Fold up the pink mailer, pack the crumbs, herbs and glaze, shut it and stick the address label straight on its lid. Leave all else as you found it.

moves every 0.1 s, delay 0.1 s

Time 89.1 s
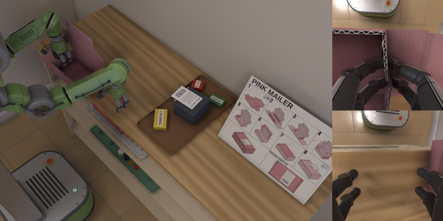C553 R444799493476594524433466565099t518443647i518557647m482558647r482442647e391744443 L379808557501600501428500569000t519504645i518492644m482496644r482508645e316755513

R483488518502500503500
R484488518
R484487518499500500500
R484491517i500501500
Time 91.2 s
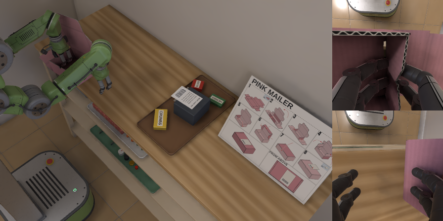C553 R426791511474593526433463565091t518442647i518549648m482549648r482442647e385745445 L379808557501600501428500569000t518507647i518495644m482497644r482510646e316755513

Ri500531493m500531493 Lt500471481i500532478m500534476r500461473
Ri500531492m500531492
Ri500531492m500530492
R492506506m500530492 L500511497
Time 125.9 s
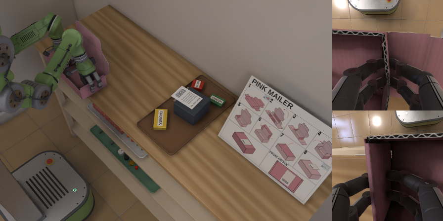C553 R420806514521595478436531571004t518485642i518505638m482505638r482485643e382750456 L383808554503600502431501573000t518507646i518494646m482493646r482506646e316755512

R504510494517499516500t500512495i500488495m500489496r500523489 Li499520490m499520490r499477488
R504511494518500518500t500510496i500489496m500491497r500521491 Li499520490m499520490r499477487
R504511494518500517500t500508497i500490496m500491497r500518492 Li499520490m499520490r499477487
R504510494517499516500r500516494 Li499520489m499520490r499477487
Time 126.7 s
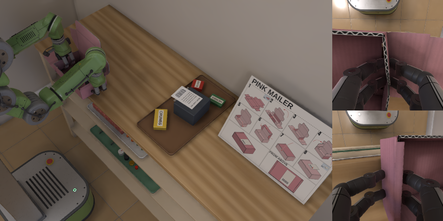C553 R421806513480595523436470570005t519490641i518511642m482511642r482490640e382754442 L383809554503600503431500573000t518507646i518494646m482493646r482506646e316755512

Rt500502500m500485493r500511496 Li499519490m499520490r499477487
Li499519489m499520490r499477487
Rm500486493 Lt501489495i499515493m499515493r499482491
Lt500496498i500505498m500505498r500494497
Rr500510496 Lt500501500i500500501m500499500r500501500
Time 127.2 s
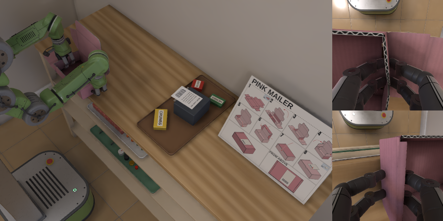C553 R422806513476593527438463569006t519490641i518512643m482512642r482490641e382754442 L383809554503600503431500573000t518507646i518494646m482493646r482507646e316755512

Lt500501500i500499500m500499500r500501500
L499504499t500502500i500499500m500498500r500501500
Rr500510497 Lt500503500i500498500m500498500r500502500
Lt500507501i500493500m500494500r500507500
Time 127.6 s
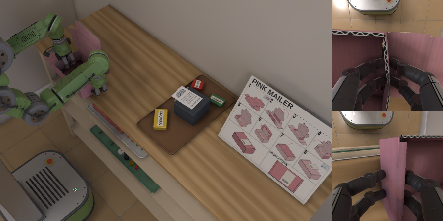C553 R422806513475593527438463569006t519490641i518512643m482512642r482490640e382754442 L383809554503600502431500573000t518508645i518492646m482491646r482509647e316755512

Rt500501499 Lt500514501i500487500m500490500r500513499
Lt500515502i500485501r500514500
Ri500484492 Lt500515501i500486501r500509500
L499500499t500513502i500488502m500496501r500503501
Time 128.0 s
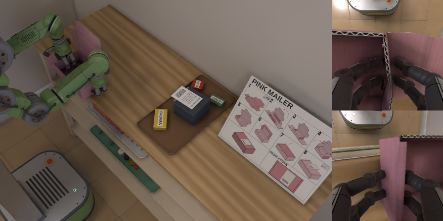C553 R422806513476593527438463569006t519490641i518512643m482512642r482490641e382754442 L383809554503600502431500573021t518519645i518482645m482482646r482521646e316755512

L499484499499500501500t500516501i500484501m500492501r500505501
R500504498 L499465499499501501500t500519500i500480500m500487500r500510500
Rt500502500i500486493 L502453497499503501500t500515500i500486500m500483500r500515500
L504454493499507501500t500510500i500489500m500482500r500517500
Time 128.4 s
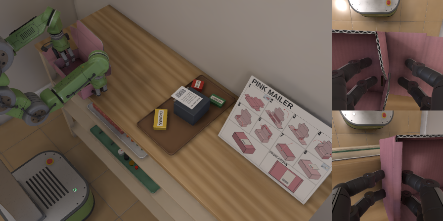C553 R422806512476593527438463569005t519489641i518510642m482511642r482490641e382754442 L382799554502600501432500574060t518539646i518463646m482472647r482529647e317754513

Rm500488495 L509467488499521499500i500493500m500485500r500515500
Rt500503499 L513484482500535497500
L516493479501542495500
L518495478501543495500
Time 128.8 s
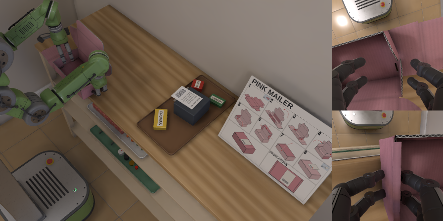C553 R422806512475593527437463569005t519489641i518510642m482511642r482490641e382754442 L387787548505600500465502594075t518546646i518455646m482455647r482545647e320749513

L518495477501542495500
L518496476501542494500
L518497477501543494500
L519497477501542494500e505494499
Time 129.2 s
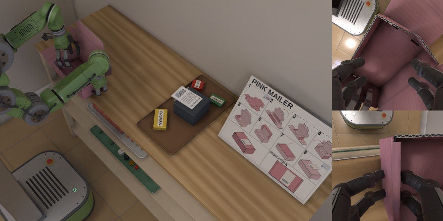C553 R422806512475593527437463569005t519489641i518510641m482511642r482490641e382754442 L395785538512599497529500596076t518546646i518454646m482455647r482546647e320748512

L521498476500538494500
L524500474498531494500
L530503471494518495500
Rm500487494 L535506469492506497500
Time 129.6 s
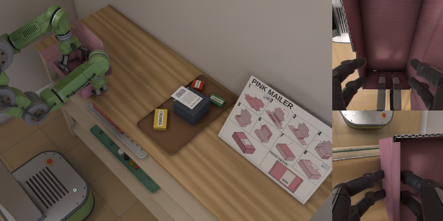C553 R422806512475593527437463569005t519489641i518510641m482511642r482490641e382753442 L406785526516598488573497569076t518546646i518454646m482455647r482546647e324746512

L530512474493500498500
Ri500488494 L520515482496499498500
L509510491
L502503497
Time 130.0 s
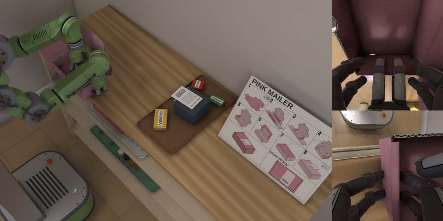C553 R422806512475593527437463569005t519489641i518510641m482511642r482490641e382753442 L417790516518596480575500567076t518546646i518454646m482455647r482546647e333746512

Ri500488495
hold
hold
hold
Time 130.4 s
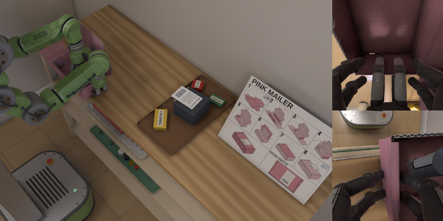C553 R422806512475593527437463569005t518489641i518510641m482511642r482490641e382753442 L418791516518596480574500567076t518546646i518454646m482455647r482546647e333747512

hold
L498499499
hold
Rt500504499
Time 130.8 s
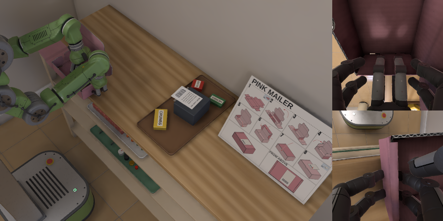C553 R422806512475593527437463568005t518489641i518510641m482511642r482491641e382753442 L417790516518596480574500567076t518546646i518454646m482455647r482546647e333747512

Ri500489495
hold
R499505499500500500500
R498506500499500499500
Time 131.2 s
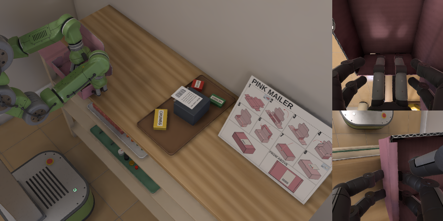C553 R422806512475593527437463568005t518489641i518510641m482511642r482491641e382753442 L417790516518596480574500567076t518546646i518454646m482455647r482546647e333747512

R497507501498500498500
R496506502497500498500
hold
R498506500499501500500
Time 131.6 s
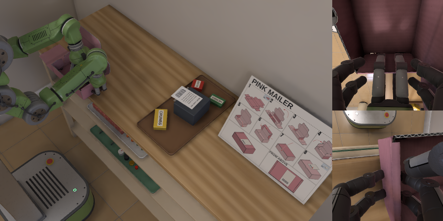C553 R421806513478594525436467569005t518489641i518510641m482512642r482491641e382753443 L417790516519596480574500567076t518546646i518454646m482455647r482546647e333747512

hold
hold
L499503501500496500500
L499506501500494500500
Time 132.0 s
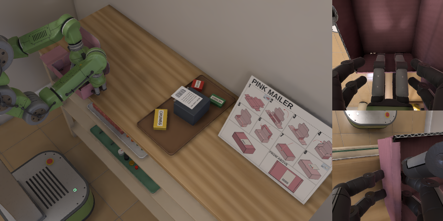C553 R421806513479595524436468570005t518489641i518510641m482512642r482491641e382753443 L417790516519596480574500568076t518546646i518454646m482455647r482546647e333747512

L499509500500496500500
L500511500
L500511500
L499514500
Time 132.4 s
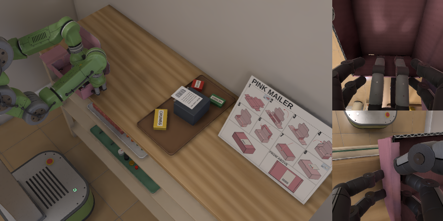C553 R422806513479595524436468570005t518489641i518510641m482512642r482491641e382753443 L418793516520596481570500571076t518546646i518454646m482453646r482545646e331748512

R498506500 L499518500
R498506500500500501500 L499520500
Lr500503501
R497505501 Lm500503502
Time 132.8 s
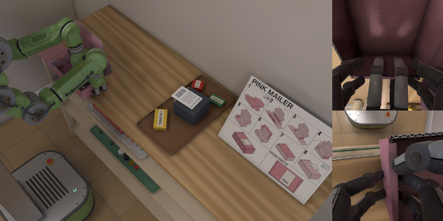C553 R422806513479595524436468570005t518489641i518510642m482512642r482491640e382753443 L418794516522595479570500572076t518546646i518454646m482452645r482544645e331748512

Lr500503502
Lm500504503
Rt500506498i500491497m500488495
Ri500492497m500489495 Lm500503502r500499501
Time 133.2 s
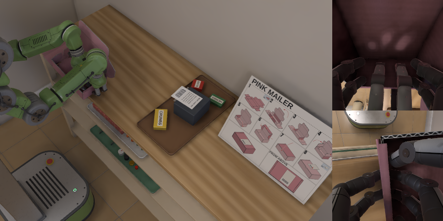C553 R422806513479595524436468570005t518487642i518508641m482510641r482490641e382753442 L417799516520596480570501572076t518546647i518454646m482454647r482548647e331749512

Ri500493497r500511496 Lr500498500
Rt500507497 L499496500m500502500
Ri500493497 L499491500
L499487500m500500499r500498500
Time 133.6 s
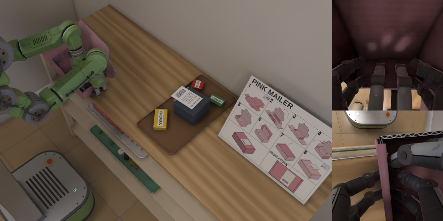C553 R422806513479595524436468570005t518487642i518508641m482510641r482490641e382753442 L417798516520596481570500572076t518546647i518454646m482456648r482547647e331749511

L499485501
L498484502m500499499
Rt500505498i500491496m500487494r500509497 L497486502m500498499
Ri500489495m500485493r500507498 L498491501r500500499
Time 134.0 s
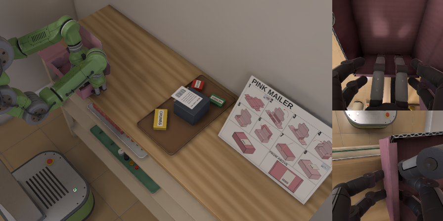C553 R421807513479595524436468570005t518489641i518510642m482512642r482492640e382753442 L417791517520596481570500572076t518546647i518454646m482456647r482546647e331748512

Ri500488495 L499497500
Lr500501500
hold
L497498501
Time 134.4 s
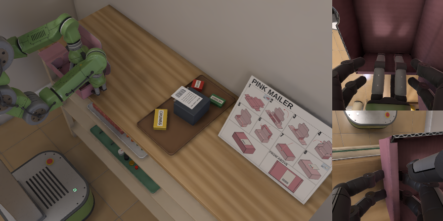C553 R421806513479595524436468570005t518489641i518510642m482512642r482492640e382753442 L417790517520596481570500572076t518546647i518454646m482454646r482546647e331747512

L487492506502500501500
L476486513504497502500
L468488522502484504500
R498504499499499499500 L465493529500469506500t500503500i500497500m500497500r500502500
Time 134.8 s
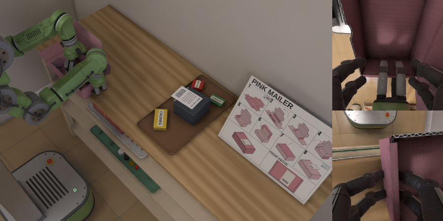C553 R421806513479595524436468570005t518489641i518510642m482512642r482492640e382753442 L410786521519597485566499575076t518546647i518454646m482454646r482546647e328747511

R498503500493497494500 L464496532500462507500t500508500i500491500m500491500r500508500
R497503501487495489500 L464498534500461508500t500511500i500488500m500488500r500511500
R497503501485496486500 L465499535500461508500i500491500m500491500
R498502500485498486500t500503499i500491496m500489495r500506499 L466500535500461507500
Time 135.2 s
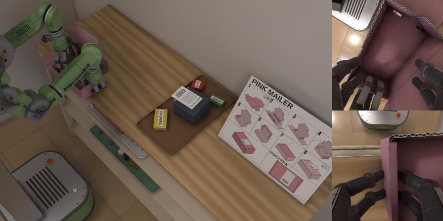C553 R421806514489599511430484569005t518489641i518510642m482511642r482491640e382752444 L394784535515599493517504598094t518555647i518445647m482445647r482555647e318748511

R499501499490499491500t500501500i500497499m500497499r500503500 L467502535500460507500
R499500498t500500499i500501500m500501500r500501499 L468504536500460508500t500501500
Rt500500499i500502500m500502500r500500499 L468505536499461508500
Rt500499499i500502500m500502500r500499499 L468505536500463507500
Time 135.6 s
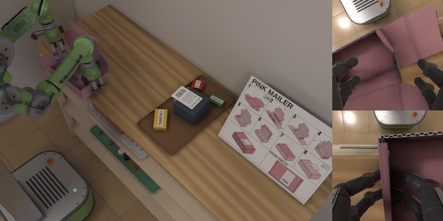C553 R421806513501600500428500570007t518487642i518511642m482512642r482489641e382751447 L379785551507600499459504591099t518558647i518442647m482442647r482557647e314748511

Rt500498500i500503501m500503501r500498500 L469510536501472506500
Rt500493502i500509502m500508502r500492502 L471518532500483504500
Rt500489504i500514503m500513503r500487504 L482528519500492502500
Rt500488504i500513503m500512503r500486504 L496534504
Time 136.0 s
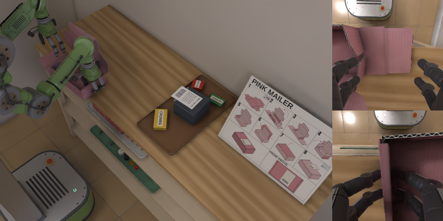C553 R421806513500600500428500570018t518483643i518517643m482518643r482485642e382751447 L367791565500600499429501570100t518558647i518442646m482442647r482557647e314749514

Rt500491502i500509502m500509502r500489503 L508526491
Rt500494502i500505502 L515512484
Rt500497501i500503501m500503501r500496501 L515502483
Rt500498501 L509500487500499499500t500502500i500497500m500497500r500503500
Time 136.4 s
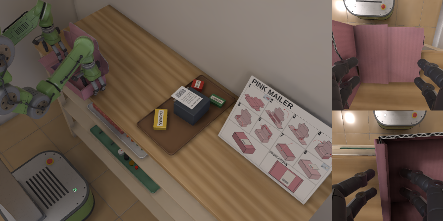C553 R421806513500600500428500569041t518471646i518528646m482528646r482472646e382751447 L371801562500600500429500570100t518558647i518442647m482442647r482557647e313753513

Ri500501500 L490501497498497497500t500508500i500491500m500490500r500509500
L469504507496495494500t500512500i500486500m500485500r500514500
L457505513495494493500t500511501i500487500m500487500r500513500
L453505514494493492500t500508500
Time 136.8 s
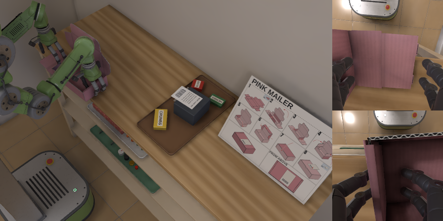C553 R421807513500600500428500569043t518470647i518529647m482530646r482471646e382751447 L364802562506600496425507566122t518568647i518431647m482430647r482569647e310753510

L452505514494493492500r500503500
L453505514495493493500
L454505514495493493500
L454506514494493494500
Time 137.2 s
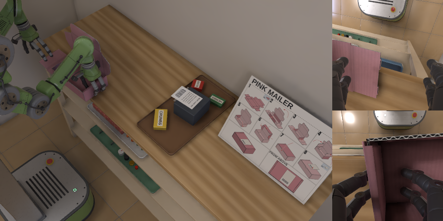C553 R421806513500600500428500569043t518470647i518529647m482530646r482471646e382751447 L344804568520597488420523556126t518574647i518426647m482425647r482574647e305754504

L456505513494493494500
L461504511496494495500
L476502506498496497500
L492500502
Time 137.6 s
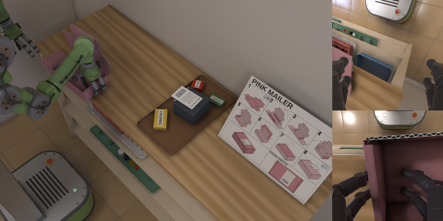C553 R421806513500600500428500570043t518470647i518529647m482530646r482471646e382751447 L326806573530594484418535546126t518574647i518426647m482426647r482574647e306753506

hold
hold
hold
hold
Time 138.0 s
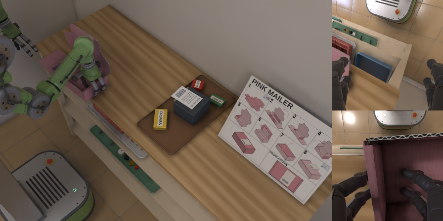C553 R421806513500600500428500569043t518470647i518529647m482530646r482471646e382751447 L326806573530594484418535546126t518574647i518426647m482426647r482574647e306753507

R503484496500498500500t500505500i500495500m500495500r500504500
R505469494500496500500
R503459495t500505500i500495500m500495500
R497458500t500501500i500499500m500499500r500501500
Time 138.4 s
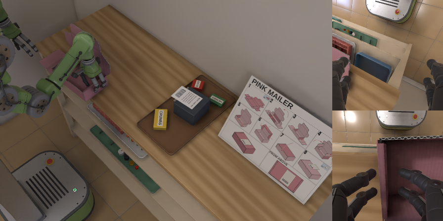C553 R422800512500600500426500567036t518474647i518526647m482526646r482473646e382750447 L326806573530594484418534546126t518574647i518426647m482426647r482574647e306753507

R485471514t500506498i500492498m500492498r500507498
R475491526t500501500i500498500m500498500r500501501 L502499499500501501500
R475512527t500504499i500495499m500496499r500504500 L516497498502504503500
R480527521t500499501i500502501m500502501r500500501 L531495497505506506500
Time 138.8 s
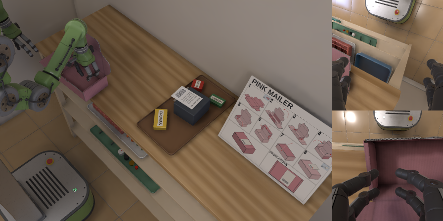C553 R415789519500600500426500567027t518478646i518521646m482521646r482477646e383746451 L327806573529594484418533547126t518574647i518426647m482426647r482574647e306753507

R488537511 L543494494506508508500
R495541503 L549492492507510509500
R498537499t500499500 L550491492508510509500
R499528499 L550491492508510509500
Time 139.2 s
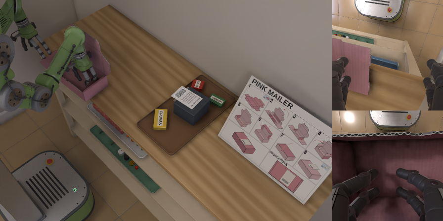C553 R411805524500600499426501567029t518478647i518522647m482522646r482478646e382751453 L346803572514599490422517560126t518574647i518426647m482426647r482574647e306754507

R501516500501502500500 L549492493507510508500
R503508500500504500500 L545493494507509507500
R504508501500504500500i500502501r500499501 L528496497504506504500
R505508502500504500500i500503501m500502501 L512499498501502501500
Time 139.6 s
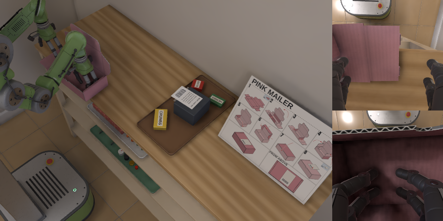C553 R411809525500600500428500570028t519477646i518521646m482522646r482478646e382752454 L365800569501600500430500571126t518574647i518426647m482426647r482574647e313753514

Rr500498501 L512502489
L520504480
Rt500499501i500504502 L522503477
Rm500503502r500497502 L520501480
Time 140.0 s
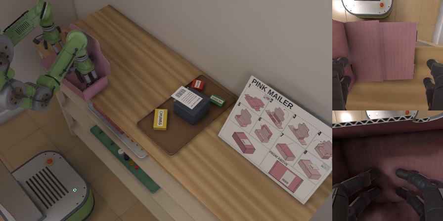C553 R412809526500600500430500571028t519478646i518521646m482522646r482478646e383752454 L372801563500600500430500572126t518574647i518426647m482426647r482574647e315753514

L513499488
Rt499499501i500505502 L503499497m500499499
Rr500497501 L488499511
Rt499498501m500504501r500496501 L474499523
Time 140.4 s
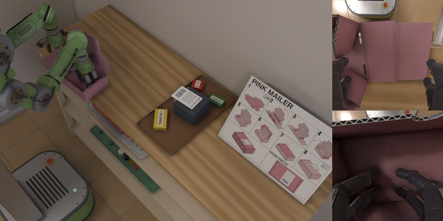C553 R412809526500600501430500571028t519478646i518522646m482522646r482478646e383752455 L376801559500600500430500572126t518574647i518426647m482427647r482574647e316753513

L462502522497497497500
Ri500504502 L453506515494493493500
L450508511492492491500
L450507511492492491500
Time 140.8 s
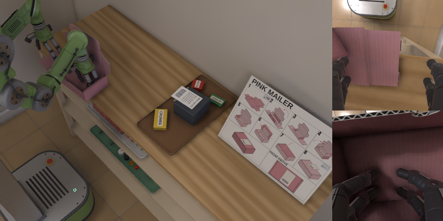C553 R412809526500600500430500571029t518478647i518523646m482523647r482477646e383752455 L358802568508599494426510566126t518574647i518427647m482426646r482574647e310754511

Rt500498501i500505502 L451507511493491491500
L452507511493491492500
L456507511493492493500
Rt500497501 L463506509494493494500
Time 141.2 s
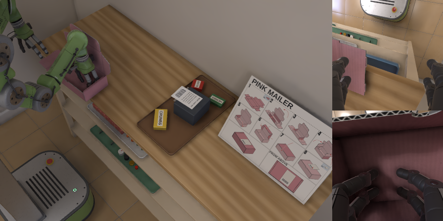C553 R412809526500600501430500571029t518478647i518523646m482523647r482477647e383752455 L337805572524596485421529554126t518574647i518426647m482426646r482574647e306754507

L478503505497496497500
L493501502
Rt501497501 L500500500
Ri500506502
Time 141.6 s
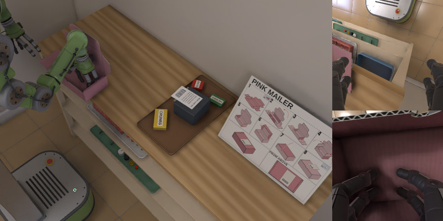C553 R412809526500600500430500571029t518477647i518522646m482523647r482477647e383752455 L329807574530594482420535548126t518574647i518426647m482426646r482574647e306754509

Rm500502502 L501499499500500500500
hold
L509499496502501502500
Rm500502501r500498501 L524496489505504507500
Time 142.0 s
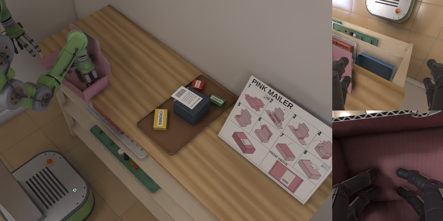C553 R412809526500600501430500571030t519477647i518522647m482523647r482476647e383752455 L329806574529594483420534549126t518574647i518426647m482426646r482574647e306754509

L537494482508507511500
L545493478510508513500
Rt500498500i500506502 L547492478510508513500
Ri500506502 L546493478509508512500
